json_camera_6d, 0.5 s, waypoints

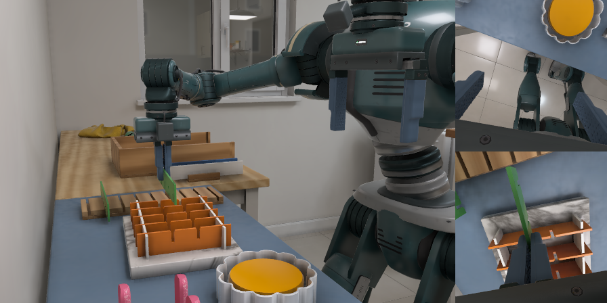R -135 47 889, 1 98 19, 95 -6 30, 3. L 186 -32 550, 0 98 18, -47 -16 87, 110. Base. Camera 324, 0 -98 -19
{"right": {"position": [-0.135, 0.047, 0.889], "rotation": [-0.311, -0.177, 0.934, 0.950, -0.064, 0.305], "gripper": 0.003}, "left": {"position": [0.186, -0.032, 0.550], "rotation": [-0.881, 0.089, -0.464, -0.473, -0.162, 0.866], "gripper": 0.110}, "base": [0.000, 0.000, 0.000]}

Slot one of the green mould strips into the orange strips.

{"right": {"position": [-0.123, 0.073, 0.805], "rotation": [-0.291, -0.181, 0.939, 0.957, -0.062, 0.284], "gripper": 0.000}, "left": {"position": [0.186, -0.032, 0.550], "rotation": [-0.881, 0.089, -0.464, -0.473, -0.163, 0.866], "gripper": 0.110}, "base": [0.000, 0.000, 0.000]}
